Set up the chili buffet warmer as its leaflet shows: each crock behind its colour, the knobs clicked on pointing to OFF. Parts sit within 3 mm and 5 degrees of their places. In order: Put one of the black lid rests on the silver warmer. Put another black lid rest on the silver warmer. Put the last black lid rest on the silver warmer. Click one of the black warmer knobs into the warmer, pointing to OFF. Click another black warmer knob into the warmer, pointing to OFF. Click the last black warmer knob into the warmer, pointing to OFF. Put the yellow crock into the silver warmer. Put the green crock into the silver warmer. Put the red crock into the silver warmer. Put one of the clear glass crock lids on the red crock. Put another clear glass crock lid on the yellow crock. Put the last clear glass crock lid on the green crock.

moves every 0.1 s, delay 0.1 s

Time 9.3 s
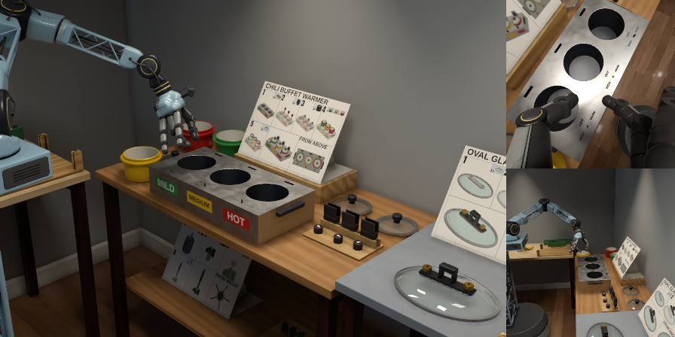C523 R446710800547587483467500405042t500466676i530623659m500531678r470625657e305610802

Re496514496
R500501500e497513496
Re497513496
Re497513496
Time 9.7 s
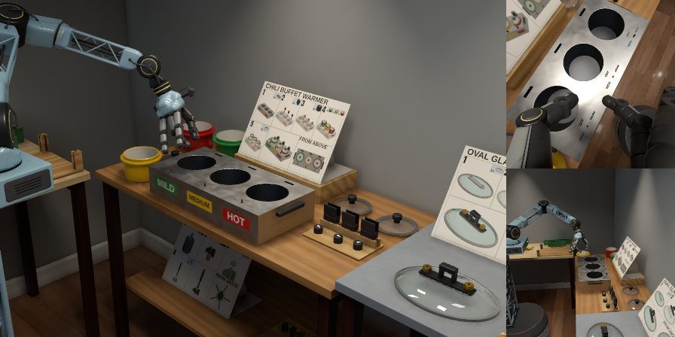C523 R446710799547586483467500405042t500466676i530623659m500531678r470625657e303615800

Re497514496
Re497514496
Re498514496
R501500499e498514496
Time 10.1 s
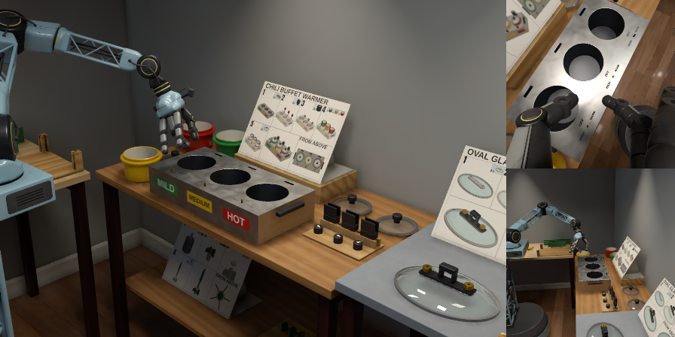C523 R446710800547587483467500405042t500466676i530623659m500531678r470625657e302620798

Re498514496
Re498514496
Re498513496
R500501500e498513496
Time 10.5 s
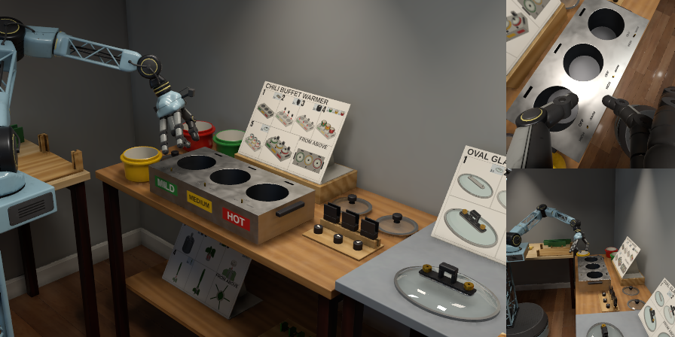C523 R446710799547586483467500405042t500466676i530623659m500531678r470625657e301626797

Re498513496
Re499514496
Re499514496
R501500499501500500500e499512497
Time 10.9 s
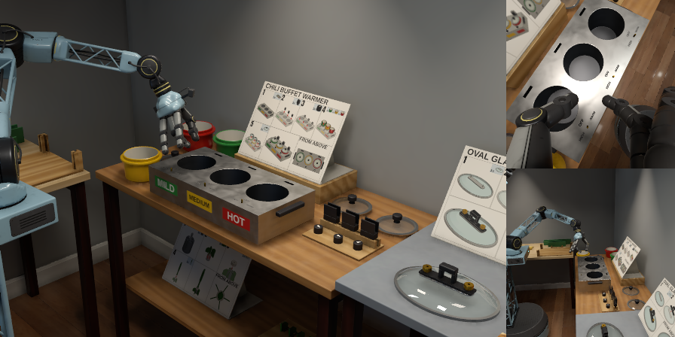C523 R446710800547586483467500405042t500466676i530623659m500531678r470625657e300631795

R500501499e499510497
Re500509498
R500501500e500508498
Re500507498
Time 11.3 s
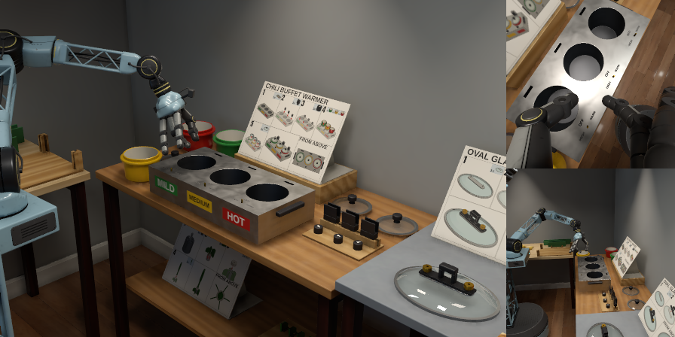C523 R446710799547587484467500405042t500466676i530623659m500531678r470625657e299635793

Re500506498
Re500506498
hold
Re501504499
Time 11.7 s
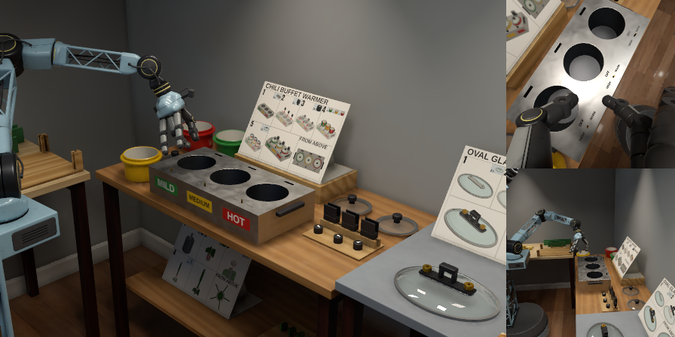C523 R446710800547587484467500405042t500466676i530623659m500531678r470625657e299638793

hold
hold
hold
hold
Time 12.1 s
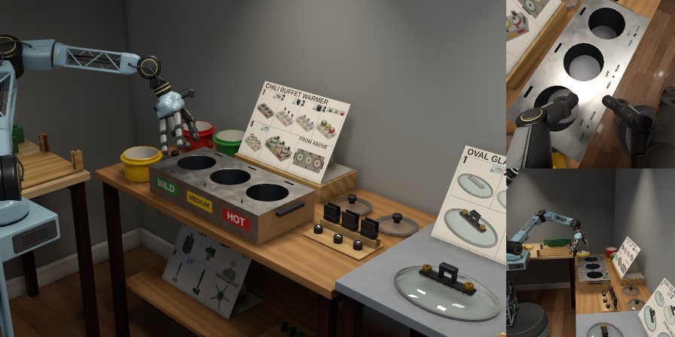C523 R446710800547587484467500405042t500466676i530623659m500531678r470625657e299639792

hold
B503500497
B513500486
B527499471
R504502500 B541498456
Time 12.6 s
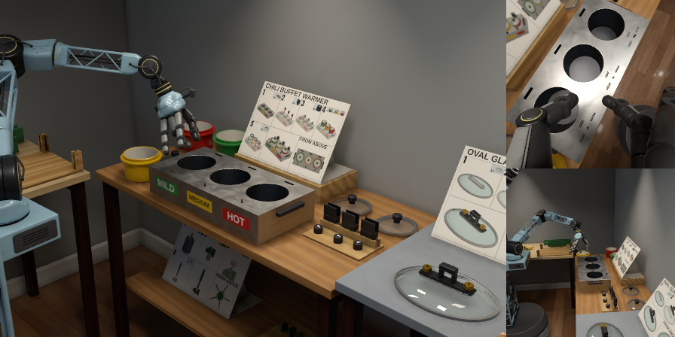C523 R448710799547586483466501406042t500466676i530623659m500531678r470625657e302639794

B552498445
R502501499 B560497438
B564496432
B565496430
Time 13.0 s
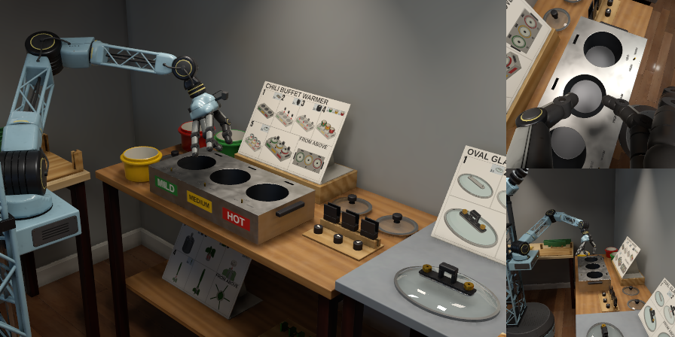C523 R479710792545586477453500412042t500466676i530623659m500531678r470625657e333639808

B561496436
R499499499 B554497444
R499499499 B543498455
R499499500500500500500 B530499469
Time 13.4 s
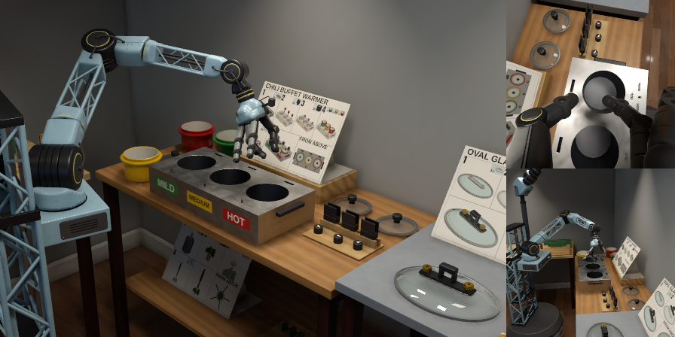C523 R516711775539587469438500422042t500466676i530623659m500531678r470625657e376639818

R498499501 B515499484
R497499501
hold
hold
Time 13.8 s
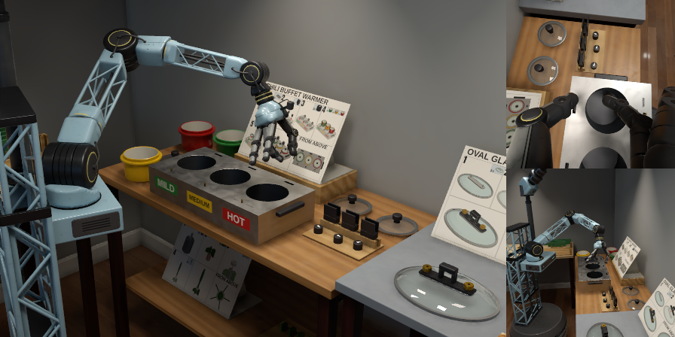C523 R526711770537587467433500426042t500466676i530623659m500531678r470625657e389639820

hold
R505502496
R512504491
R523508484499501500500
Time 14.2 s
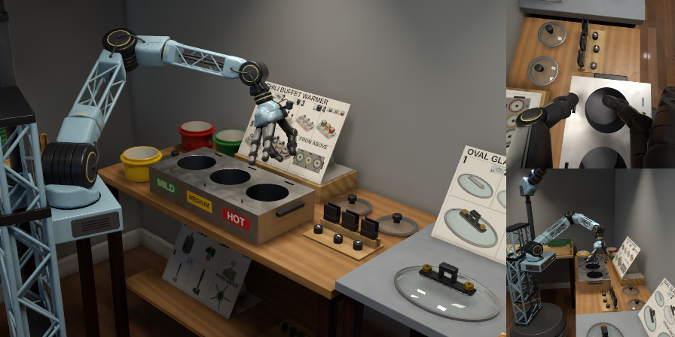C523 R527711769537587467433500426042t500466676i530623659m500531678r470625657e389639820

R530511480
R536514475499501500500
R540515471
R543516469499501500500e548513487
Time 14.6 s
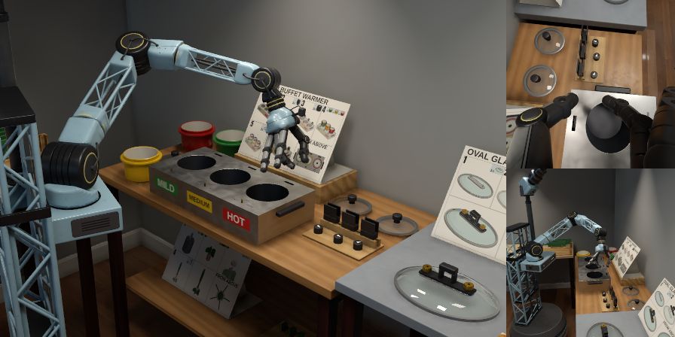C523 R538715762536586465432499427042t500466676i530623659m500531678r470625657e402641817

R544516470e548516486
R544516470499501499500
R543515469499501499500
R543516469
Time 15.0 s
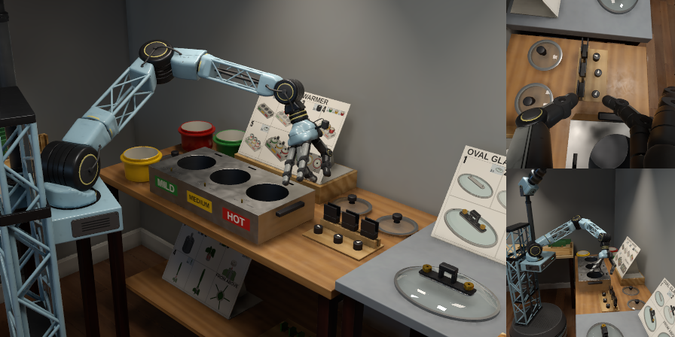C523 R555722749535586463431497428042t500466676i530623659m500531678r470625657e422647812

R544516470499500499500
R544516469499501499500e543522477
R543516471499501499500
R537518474
